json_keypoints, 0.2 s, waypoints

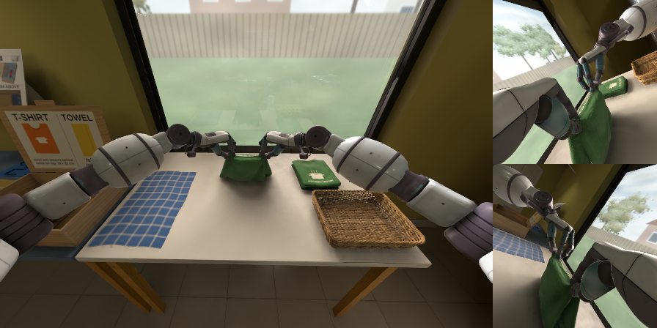R 880 -79 181, 28 43 -86, 47 72 51, 0, tips 17 46 153, 25 65 155, 5 65 154. L 889 70 177, 26 -42 -87, -46 74 -50, 1, tips 19 -43 154, 25 -65 155, 6 -64 155. Base. Head 0 35. Camera 233 0 581, 82 0 -57, 0 -100 0
{"right": {"points": [846.4, -129.9, 283.9, 875.2, -85.9, 175.6, 884.6, -71.6, 185.8], "thumb": [17.4, 46.4, 153.5], "index": [25.4, 65.5, 155.4], "middle": [5.4, 64.5, 154.1]}, "left": {"points": [857.6, 121.1, 280.9, 883.8, 77.9, 171.6, 893.5, 62.3, 182.1], "thumb": [18.7, -43.0, 154.0], "index": [25.3, -64.5, 155.0], "middle": [6.5, -64.5, 154.8]}, "base": [0.0, 0.0, 0.000], "head": [0.000, 0.609]}

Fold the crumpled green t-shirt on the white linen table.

{"right": {"points": [827.8, -130.0, 272.2, 856.3, -85.9, 163.8, 865.7, -71.5, 174.0], "thumb": [24.6, 75.1, 142.2], "index": [28.9, 43.0, 146.5], "middle": [6.3, 56.6, 150.1]}, "left": {"points": [839.0, 120.9, 269.3, 865.1, 77.2, 160.2, 874.3, 62.4, 170.2], "thumb": [24.1, -73.1, 143.3], "index": [29.0, -42.9, 146.6], "middle": [6.9, -55.6, 150.3]}, "base": [0.0, -0.1, 0.000]}
